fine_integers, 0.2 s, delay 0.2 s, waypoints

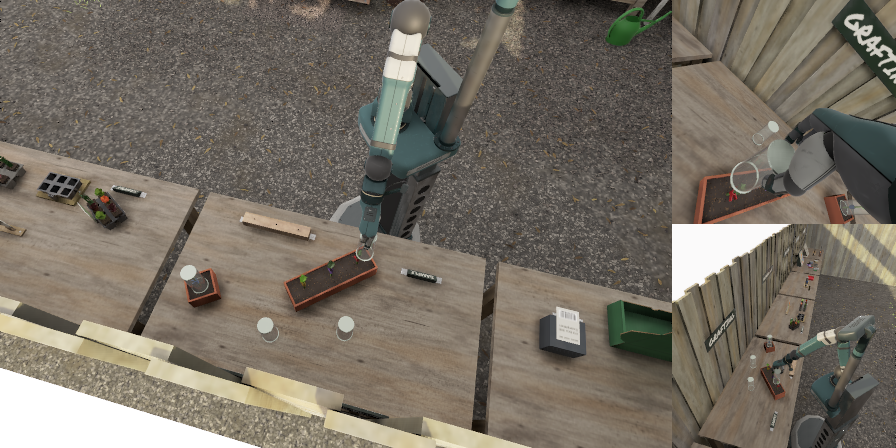R 359 353 323, 0 0 -100, 67 74 0, 31, tips 15 14 124, 15 76 125, 6 44 65. Base. Camera 703 731 1376, -24 -39 -89, -88 48 2
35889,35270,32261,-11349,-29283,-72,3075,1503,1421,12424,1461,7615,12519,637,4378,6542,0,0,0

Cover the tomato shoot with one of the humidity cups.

36635,33103,31695,-11998,-29023,-38,1609,1403,2021,12324,1661,6815,12419,637,4478,6442,-13,0,6
